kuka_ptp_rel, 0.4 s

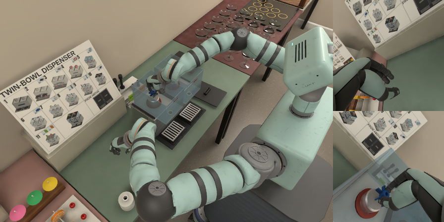R joints 112 19 -94 71 94 -77 103, 576 97 1027, 2 1 -100, 100 4 2, 5, tips 13 27 104, 13 50 106, 6 38 53. L joints 98 91 -103 120 78 -78 118, 483 381 983, 0 0 -100, -82 -57 0, 20, tips 13 -23 104, 18 -56 106, 3 -55 105. Torso joints 256. Base. Camera 65 618 1807, 40 -48 -78, -76 -64 1

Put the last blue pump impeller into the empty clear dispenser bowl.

R: PTP_REL {A1 -0.56, A2 -0.60, A3 -0.53, A4 -0.03, A5 -1.21, A6 0.35, A7 0.93}
R: GRIP(0.0)
L: GRIP(19.9)
